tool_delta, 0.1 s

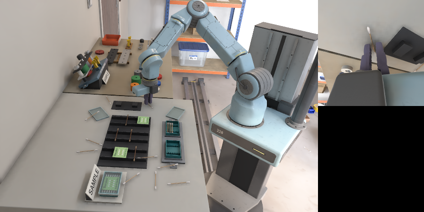R -14 618 994, 0 100 0, -81 0 -59, 10. Camera 639, 3 54 84, 100 -5 0

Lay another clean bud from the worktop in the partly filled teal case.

R500500509500500500500
